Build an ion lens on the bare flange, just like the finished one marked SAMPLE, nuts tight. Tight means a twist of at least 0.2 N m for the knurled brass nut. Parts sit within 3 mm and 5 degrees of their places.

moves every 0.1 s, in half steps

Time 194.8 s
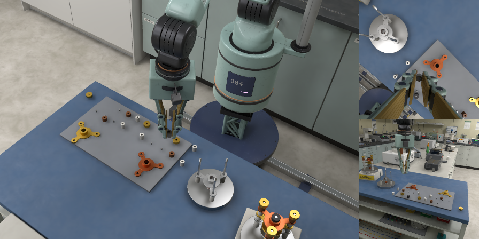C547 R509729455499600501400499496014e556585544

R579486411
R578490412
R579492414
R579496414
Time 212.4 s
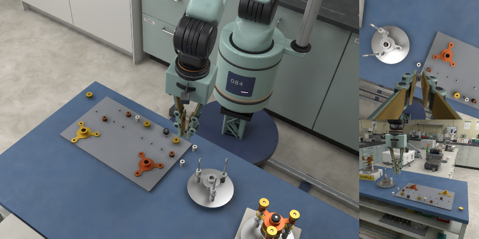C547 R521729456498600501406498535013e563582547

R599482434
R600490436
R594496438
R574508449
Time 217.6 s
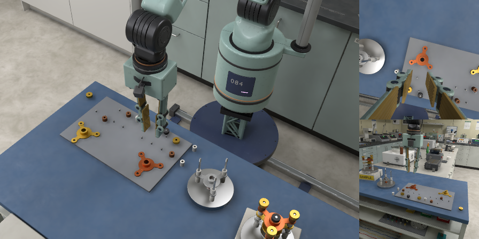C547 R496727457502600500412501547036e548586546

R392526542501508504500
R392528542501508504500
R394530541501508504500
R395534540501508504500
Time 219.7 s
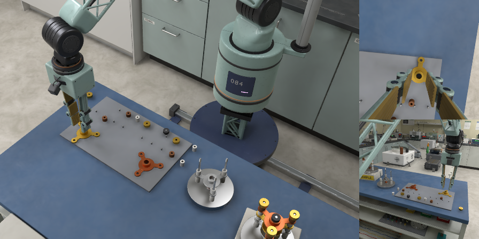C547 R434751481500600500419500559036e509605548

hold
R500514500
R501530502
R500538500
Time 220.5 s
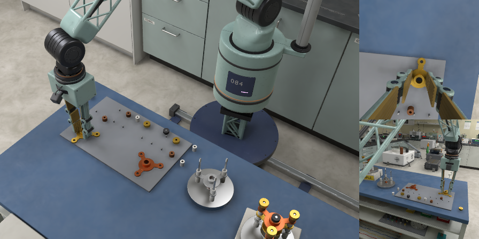C547 R435760481500600501419500559036e507609546

hold
hold
R500500500500500500464
hold
hold
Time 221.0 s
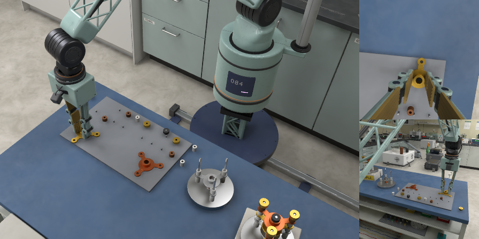C547 R434760481500600501419500559028e507609546

hold
hold
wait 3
R500480500
R506460498
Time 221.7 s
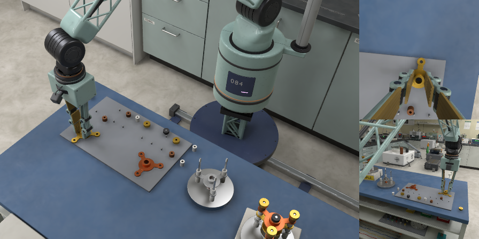C547 R434759481500600501419500559027e507608546

R530440486500494500500
R558436470500488500500
R585438458500486500500
R597450451500484500500
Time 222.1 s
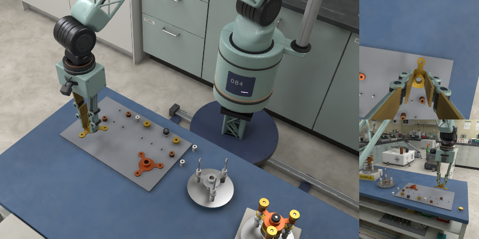C547 R446746475499600499416499554027e518600547

R601458450502482499500
R601460450502480496500
R603464449502480496500
R604468447500480497500
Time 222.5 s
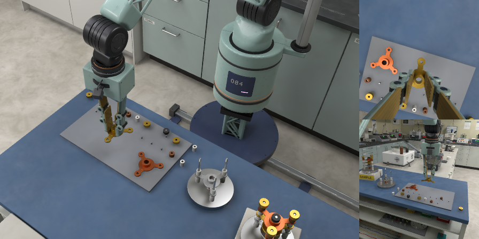C547 R468737464498600500409498541027e532594545

R604470447500478497500
R606468449499478496500
R604472447499478496500
R606474446499478496500
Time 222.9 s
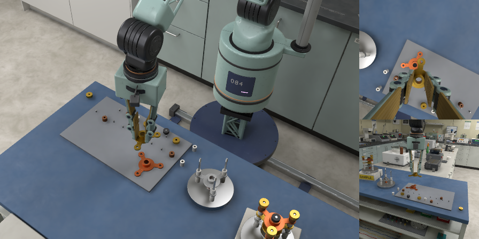C547 R491731453498600500403498525027e545590542

R606476446500480497500
R607478448500480497500
R607482448499480496500
R606486446499480496500
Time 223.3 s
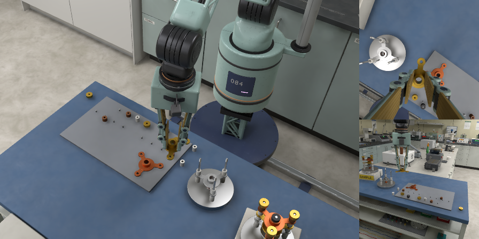C547 R514726441498600500401498510027e557589538

R606490446500482497500
R603498449500484497500
R582506458497488497500
R557510471497492497500
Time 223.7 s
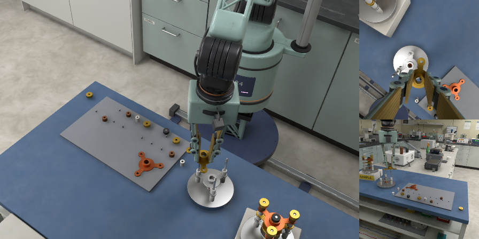C547 R536725430498600501400498498027e567590532

R527508486
hold
R498500501
hold
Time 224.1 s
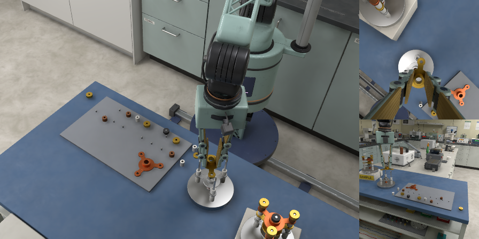C547 R539727428499600500400499497027e568591531

hold
R500498500
R504498499500498500500
R513502497
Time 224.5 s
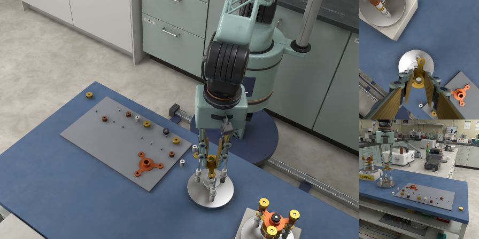C547 R540726428500600500400500496027e568591531

R516504497
R513506497
R506504498
R502506499
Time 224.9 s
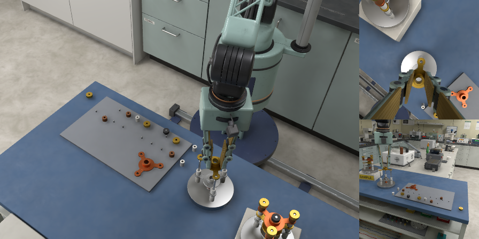C547 R542728428499600500400499496027e570591530

R498508501
R498512501
R500512500
hold
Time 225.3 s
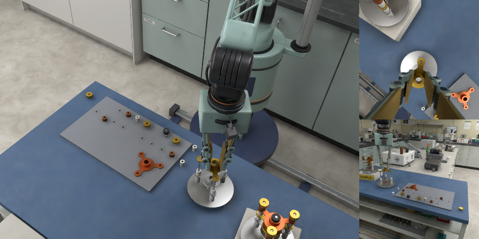C547 R542730428500600500400500496027e569592529

hold
hold
R500524500
R500550500
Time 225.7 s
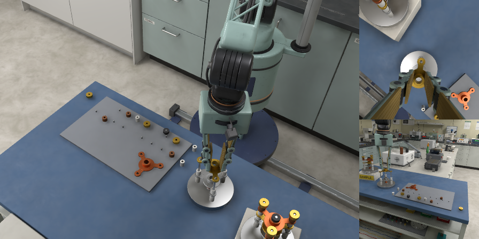C547 R542731428500600500400500496027e569592529

R499558498
R500544500
R500528500
R501516502
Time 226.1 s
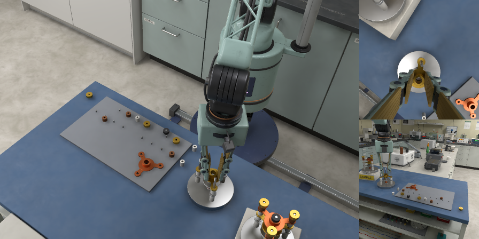C547 R542743428500600500400500496027e568595525

hold
R500500500
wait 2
R500502500500500500510
R500502500500500500508
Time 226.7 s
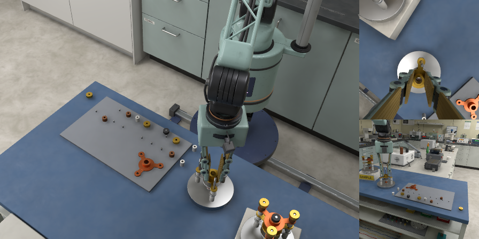C547 R542743428500600500400500496027e568596525

hold
hold
hold
hold
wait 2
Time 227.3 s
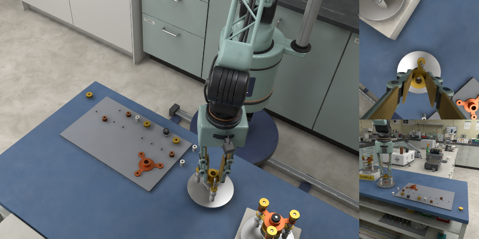C547 R542743428500600500400500496036e568596524

R500464500
R497428503
R487404516500498500500
R472410529500496500488
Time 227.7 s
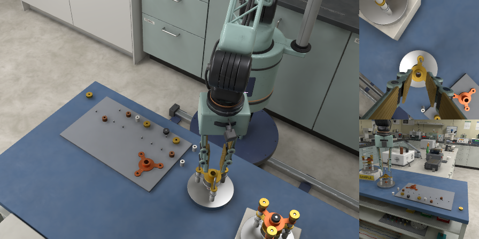C547 R541730429499600499400499495036e569591531

R449434558502494499500
R430464581502492499500
R419492590502492499500
R419502593503492500500
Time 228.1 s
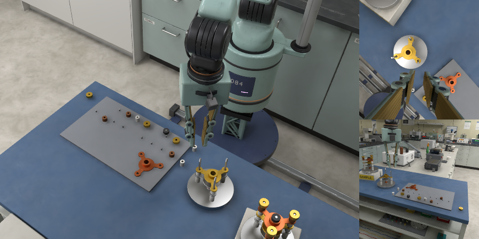C547 R530721442500600499400500491024e564583544

R419512593504492502500
R419520593504490502500
R419528593504490502500
R421534589504490502500
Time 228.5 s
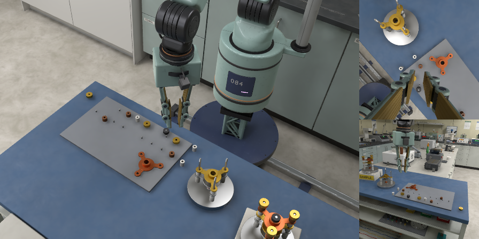C547 R512724462501600499401501484024e557579555

R422538588503490503500
R423542589503492503500
R425550585503492503500
R427560581503492503500
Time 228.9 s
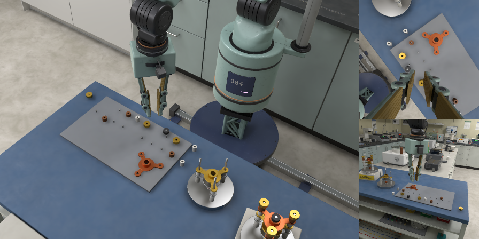C547 R494734484501600499403501476024e548579561

R435568575504492505500
R443570566504492505500
R459562547503494503500
R473548530
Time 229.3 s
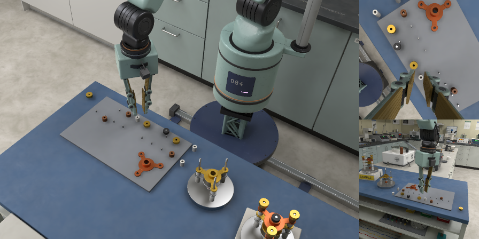C547 R481748497501600499404501471024e537582562

R489526515
hold
hold
hold
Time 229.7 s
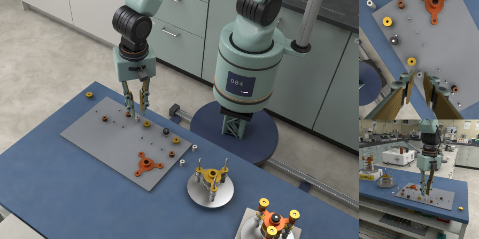C547 R480752499500600500404500470024e536583561

hold
hold
R500514500
R500530500
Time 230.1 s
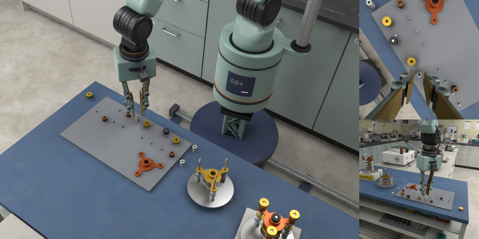C547 R480753499500600500404500470024e536584560

R499538498
R500534500
R501524502
R500516500
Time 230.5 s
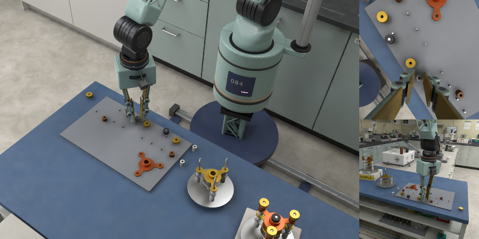C547 R480760499500600500404500471024e532587557

hold
hold
hold
R500500500500498500476
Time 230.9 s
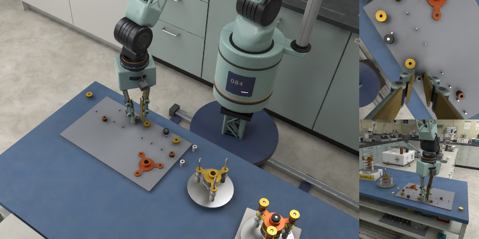C547 R480761499500600500404500471024e532587557

hold
hold
hold
hold
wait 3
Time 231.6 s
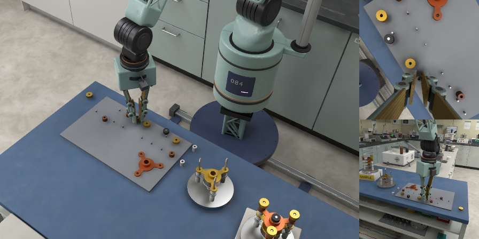C547 R480761499500600500405500470014e532587557

R500480500
R503460497
R519440476
R539436450
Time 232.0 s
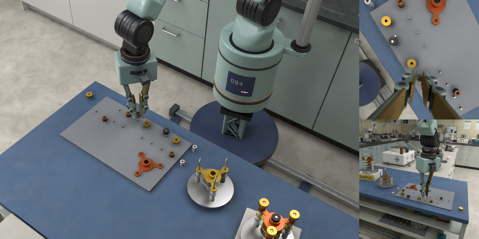C547 R481753497500600499405500470014e536584559

R555438429
R563450417
R568458410
R570458409
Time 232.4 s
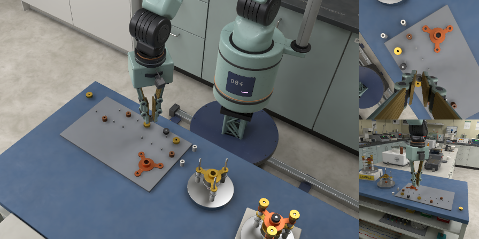C547 R493742483499600501405499470014e547582555

R571462407
R571466407
R571468407
R571470407
